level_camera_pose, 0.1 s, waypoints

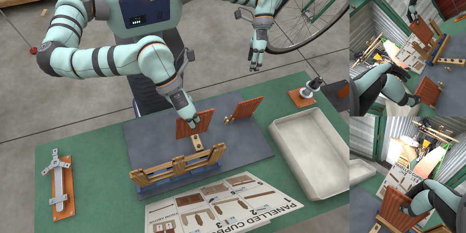R 47 498 253, 33 94 10, 31 -1 -95, 7, tips 13 28 104, 17 48 105, 3 47 105. L 263 552 498, 0 98 -19, 5 19 98, 46, tips 13 -10 105, 18 -69 105, 3 -69 105. Base. Camera 832, -1 89 46, 100 2 0
R512624313533594510531499405007t500500500i500500500m500500500 L566638374500598481505519598046t500500500i500500500m500500500 B500500500

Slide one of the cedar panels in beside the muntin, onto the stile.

R508620309532594510530500405000t501513496i500492497m501495498 L566638374500598481505519598047 B500501500
